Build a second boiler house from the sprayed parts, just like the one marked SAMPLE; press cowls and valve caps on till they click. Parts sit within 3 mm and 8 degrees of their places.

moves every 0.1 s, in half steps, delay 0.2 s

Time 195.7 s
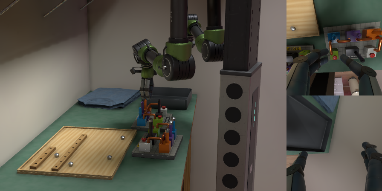C515 R549597838479567571482426564126t500425646i512574647m488574647e579572730 L504626737499600496535504594027t500522645i512478647m488479647e532574641

L410562358502538500500
L415564367502538500500
L424570381502534500500
L442572408500526500500
L462566439498518500500
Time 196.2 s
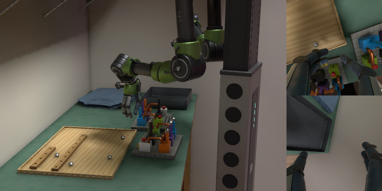C515 R549597838479567571482426564126t500425646i512574647m488574647e579572730 L485639707500600500559500580028t500523645i512478647m488478647e540573638

L479552466498510500500
L492532484
hold
hold
hold
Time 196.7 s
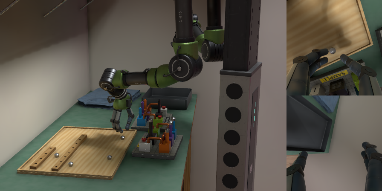C515 R549597838479567571482426564126t500425646i512574647m488574647e579572730 L477651695500600500569499573028t500523645i512478647m488478647e538574642

hold
L500512498
L499524496
L499532496
L500534498
